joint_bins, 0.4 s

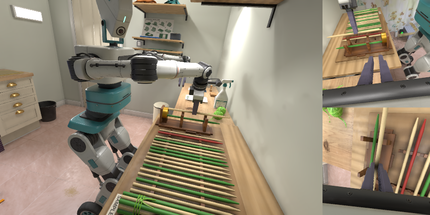R joints 98 19 -98 72 -67 70 -130, 548 -2 141, 1 38 -93, -1 -93 -38, 11. L joints 103 75 -104 87 -32 81 -85, 441 282 217, -2 -82 -58, -100 3 0, 16. Torso joints 307. Base. Camera 495 -810 467, -16 91 -38, 98 20 8

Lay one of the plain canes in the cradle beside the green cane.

106 128 134 129 126 101 120 16 128 128 128 128 128 128 128 32 128 128 128 128
